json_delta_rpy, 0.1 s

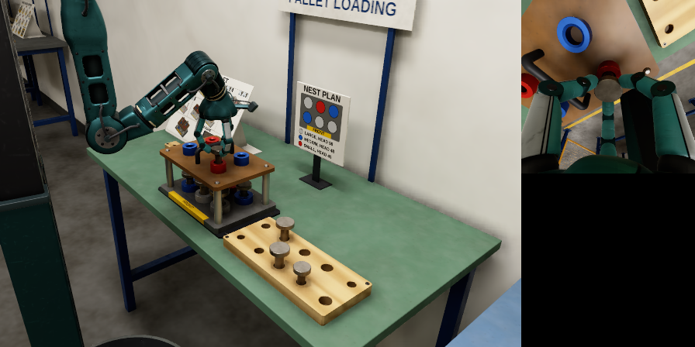R 364 12 1031, -2 1 -100, -82 -57 0, 33, tips 0 -24 151, 22 13 151, -22 13 151. Base. Camera -49 -1029 1511, 41 79 -45, 89 -46 1

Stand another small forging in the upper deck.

{"arm": {"grip": 0.13, "thumb": {"thumb_x": 0.0, "thumb_y": -8.0, "thumb_z": 3.0}, "index": {"index_x": 10.5, "index_y": 6.5, "index_z": 5.5}, "middle": {"middle_x": -11.0, "middle_y": 6.5, "middle_z": 5.5}}}
